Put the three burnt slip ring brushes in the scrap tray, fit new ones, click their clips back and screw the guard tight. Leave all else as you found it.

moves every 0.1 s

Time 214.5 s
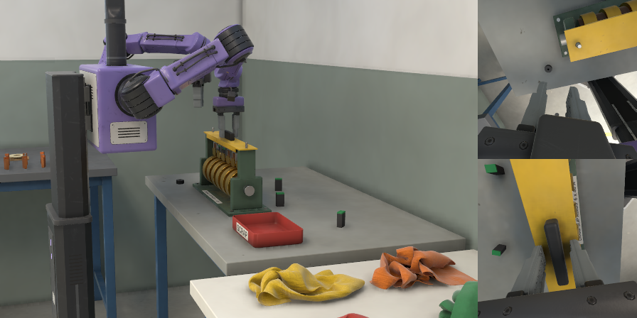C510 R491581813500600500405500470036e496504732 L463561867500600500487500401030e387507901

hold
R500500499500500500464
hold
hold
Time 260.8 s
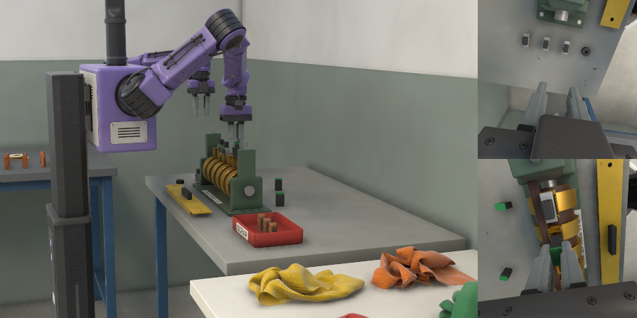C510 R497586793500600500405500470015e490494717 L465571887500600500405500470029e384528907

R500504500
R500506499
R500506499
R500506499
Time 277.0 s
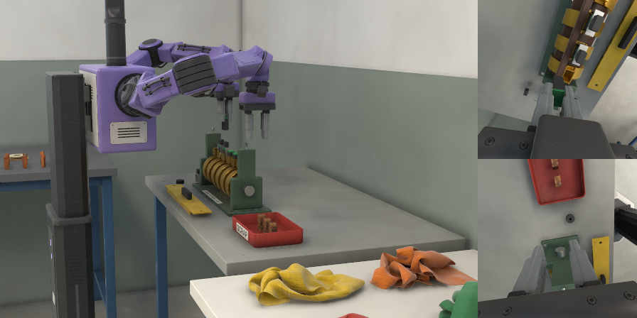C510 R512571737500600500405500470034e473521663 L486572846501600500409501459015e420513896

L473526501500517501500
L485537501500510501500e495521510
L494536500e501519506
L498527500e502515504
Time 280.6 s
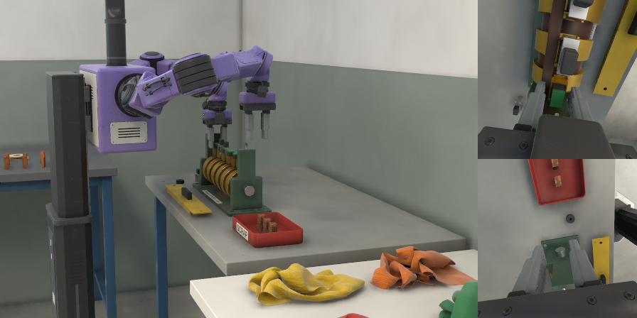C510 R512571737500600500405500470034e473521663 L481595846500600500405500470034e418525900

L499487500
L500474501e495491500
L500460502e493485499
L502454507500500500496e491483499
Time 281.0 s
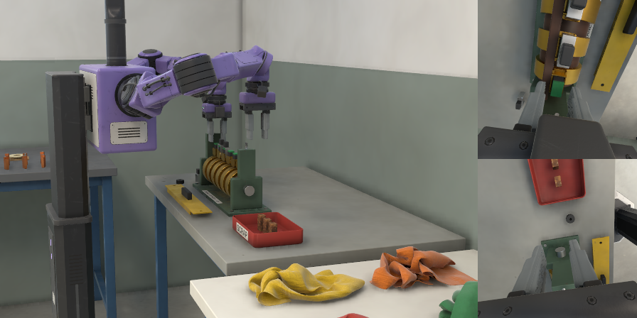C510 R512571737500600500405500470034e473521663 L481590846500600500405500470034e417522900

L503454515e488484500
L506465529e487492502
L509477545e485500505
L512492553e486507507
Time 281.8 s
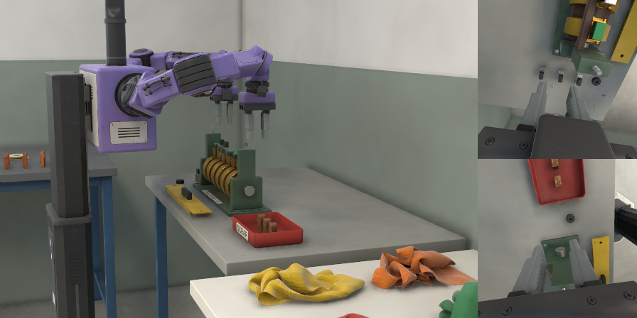C510 R512571737500600500405500470034e473521663 L487578872500600499405499470030e409523904

L506553527e499523505
L505558526e501525504
L505560525
L505559523
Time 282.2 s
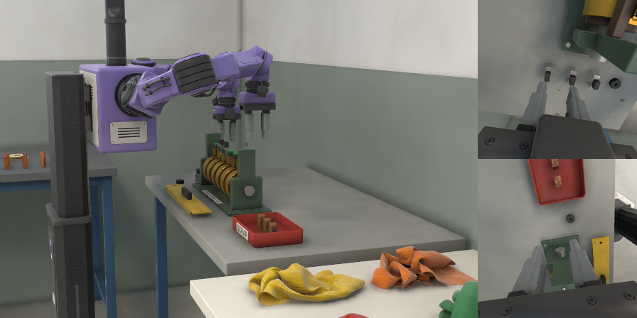C510 R512571737500600500405500470034e473521663 L489598882499600499405499470030e409531905

L505554521
L504544517
L502532512
L501519507
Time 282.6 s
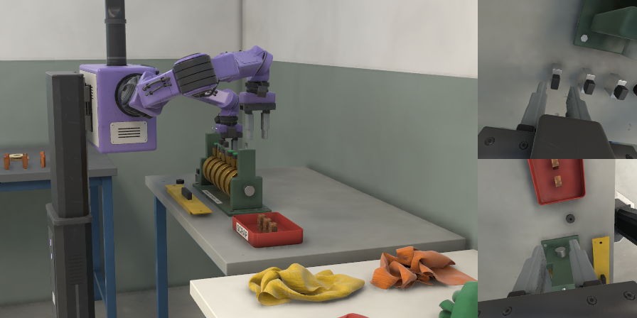C510 R512571737500600500405500470034e473521663 L490614888499600500405499470030e411537905

hold
hold
hold
L500506500
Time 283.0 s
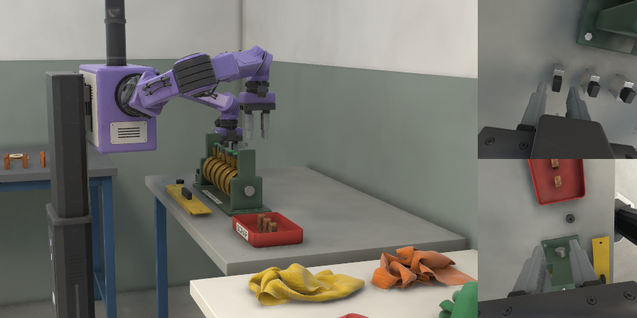C510 R512571737500600500405500470034e473521663 L491616889500600500405500470030e412538905

L500511500500499500500
L500517500e503509500
L500517500
L500515500
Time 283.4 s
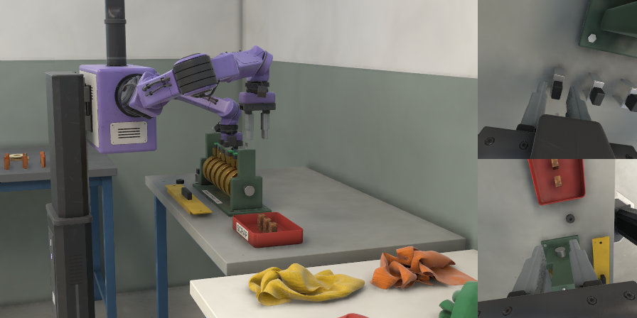C510 R512571737500600500405500470034e473521663 L491622889500600500405500469030e412540904

L500510500
hold
L500502499
hold
L500500500500500500470
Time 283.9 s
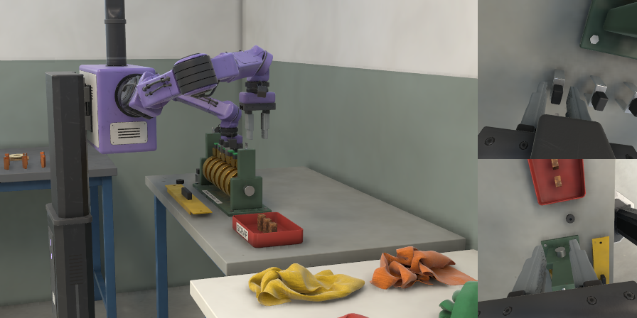C510 R512571737500600500405500470034e473521663 L491624889500600500405500469030e413541904

L500500500
hold
hold
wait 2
L500492500
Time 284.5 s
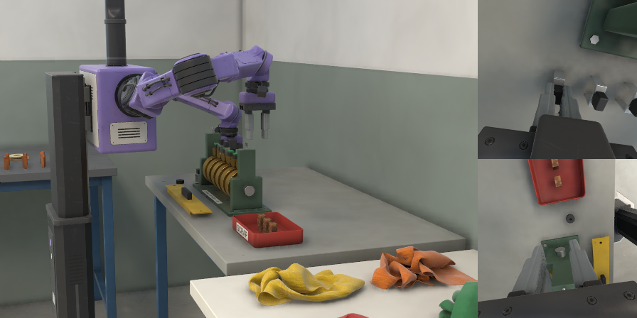C510 R512571737500600500405500470034e473521663 L491624889500600500405500469012e413541904

L500482499
L499466497
L498453492e493485502
L497444487499500501500
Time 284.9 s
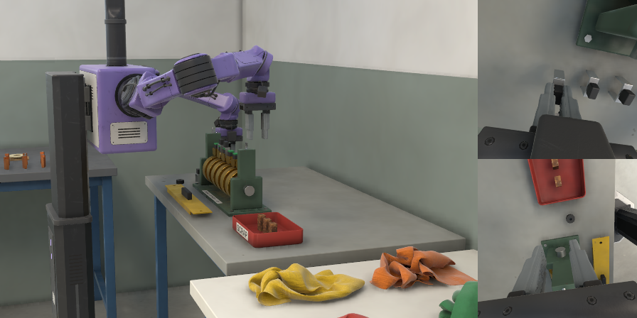C510 R512571737500600500405500470034e473521663 L490614888500600500405500469012e411537905

L496439482
L495437479498500502500
L495436476498500502500
L495437475497500502500e500477496
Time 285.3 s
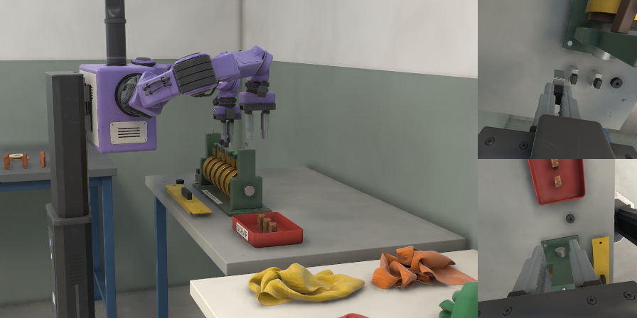C510 R512571737500600500405500470034e473521663 L489593881499600498405499469012e409529905

L495438474497500502500e501477495
L494440471497501503500e504476493
L493444467497501503500e506474491
L491456458497501503500
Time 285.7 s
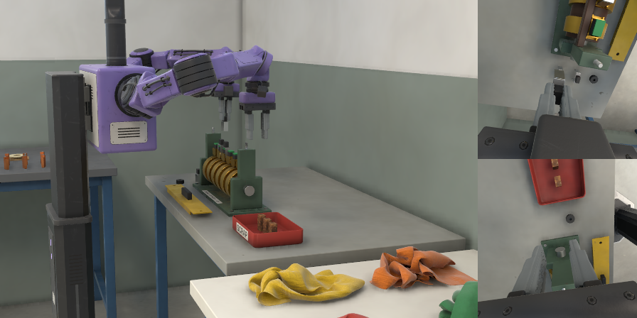C510 R512571737500600500405500470034e473521663 L487574873497600495405496469012e410520903

L490469450496500503500
L488484447495500504500
L489497449495500504500
L491511461496500503500
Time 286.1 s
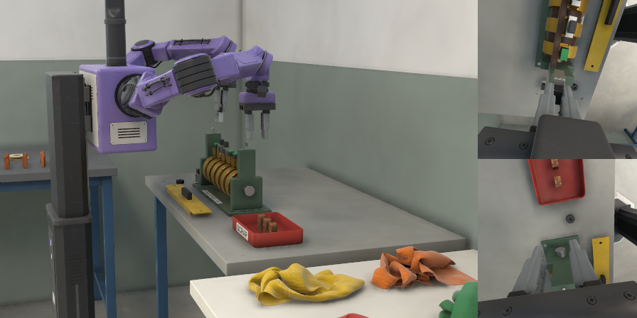C510 R512571737500600500405500470034e473521663 L482564854492599491405490470012e413514899

L495523476e508509501
L498533489
L499539495499500500500
L500535499
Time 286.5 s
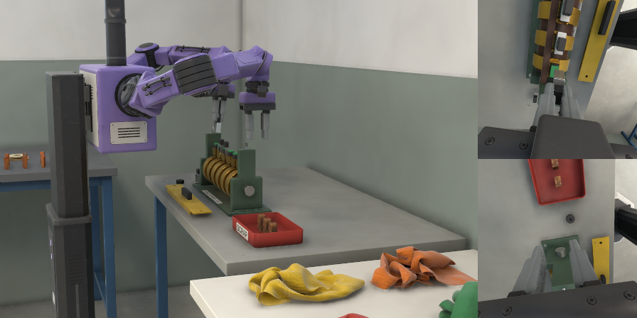C510 R512571737500600500405500470034e473521663 L481574847491599489405488470012e416517899

L499526499
L500513500
hold
L500501500
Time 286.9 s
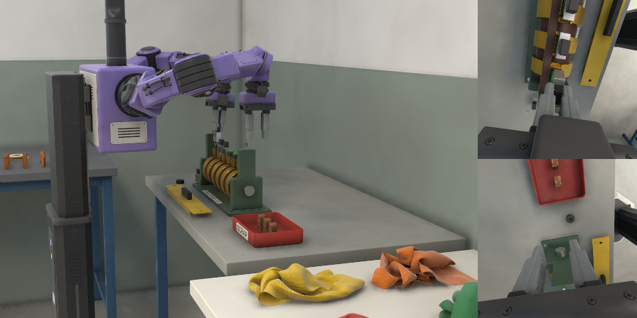C510 R512571737500600500405500470034e473521663 L481580847491599488405488470011e416520900

hold
hold
L500501500
L499504500
L499506500
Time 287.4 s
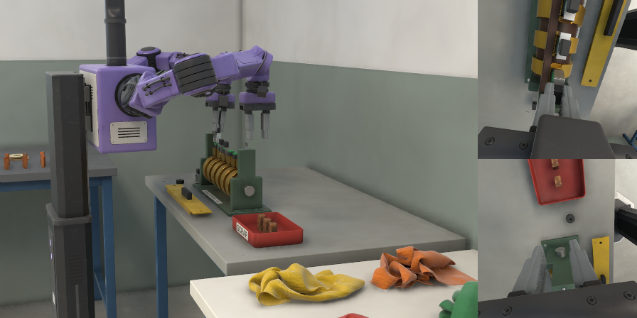C510 R512571737500600500405500470034e473521663 L481581847491599488405488470011e416520900

L499507501
L500507501
L500506501
L500506500
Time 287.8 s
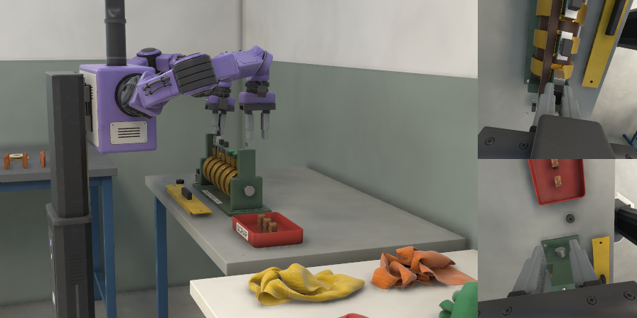C510 R512571737500600500405500470034e473521663 L481584847491599488405488470011e416521900

L500506500
L500506500
L500504500
L500502499
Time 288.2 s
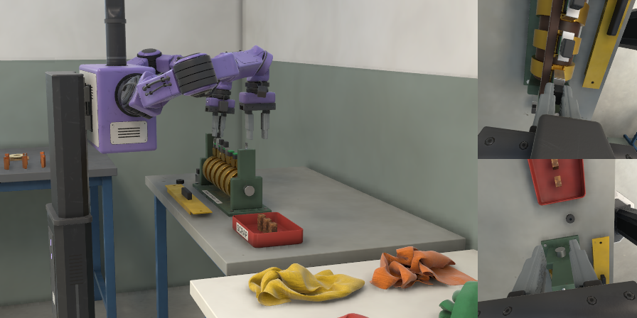C510 R512571737500600500405500470034e473521663 L481586847491599488405488470011e417522900

L500501498e500503501
L501501497501500500500e504503499
L501501497503500501500
L501501497505501502500
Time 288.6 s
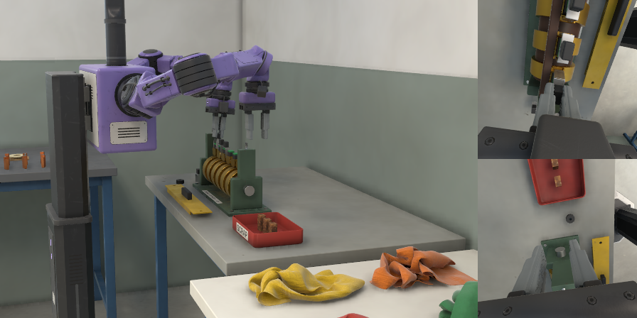C510 R512571737500600500405500470034e473521663 L481586847490599491405488470011e418523900

L501501497506501502500
L501501498505500502500
L500502499
L501502501
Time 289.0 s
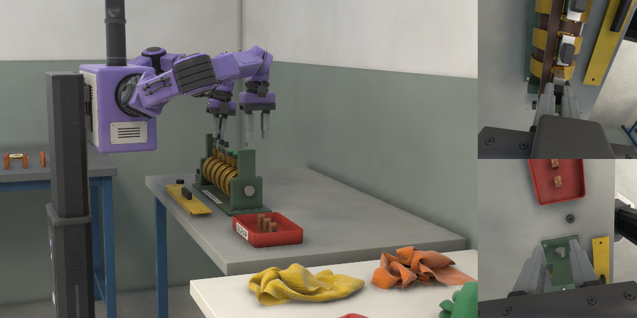C510 R512571737500600500405500470034e473521663 L481587846488599497405488470011e421521898

hold
L502501501501500498500
L501500500502500495500
L499501500503500492500
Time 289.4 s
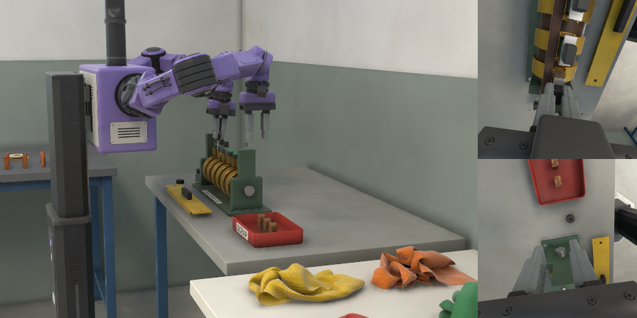C510 R512571737500600500405500470034e473521663 L482587846490599497405490470011e421521898

L498501500503500490500
L498502500502500492500
L498503500
L499504500
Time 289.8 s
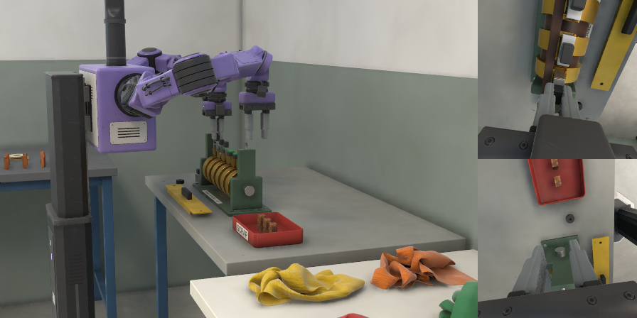C510 R512571737500600500405500470034e473521663 L481588846500600500405500470011e417521900

L499504499
L500503499
hold
L500501500
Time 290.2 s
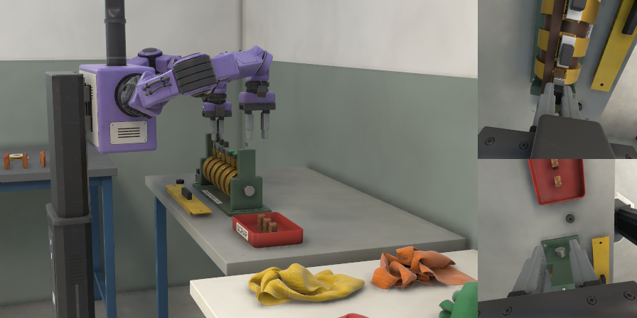C510 R512571737500600500405500470034e473521663 L481589846500600500405500470011e417521900

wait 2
L500504500
L500508500
L500511500
L500513500
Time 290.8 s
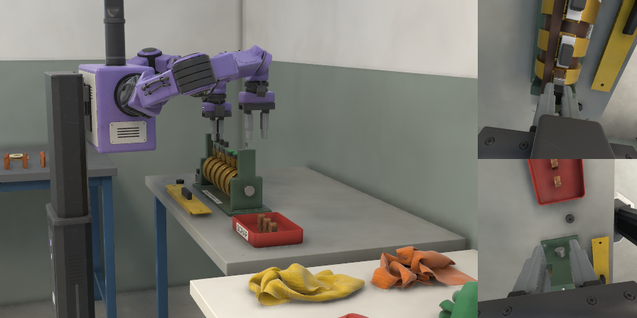C510 R512571737500600500405500470034e473521663 L481589846501600500405501470011e417521900

L500515500
hold
L500515500
L500515500
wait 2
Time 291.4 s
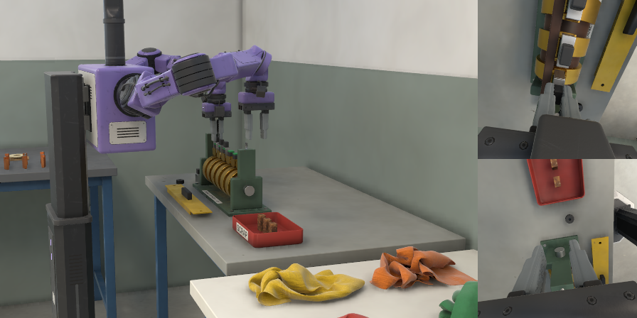C510 R512571736500600500405500470034e473521663 L480589846501600500405501470012e417522900

L500510500e501507501
L500505500e500505501
L500502500
L500499500
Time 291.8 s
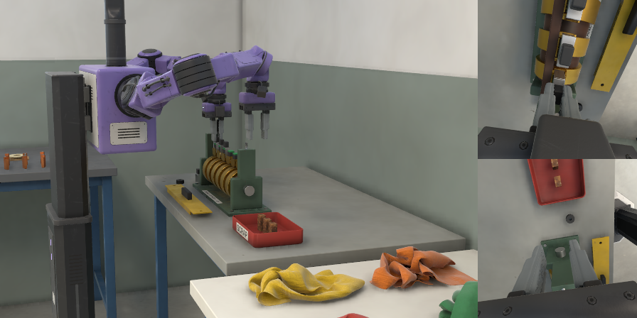C510 R512571737500600500405500470034e473522663 L481589846500600500405500470011e417522900

hold
hold
hold
L500499500500500500518
hold
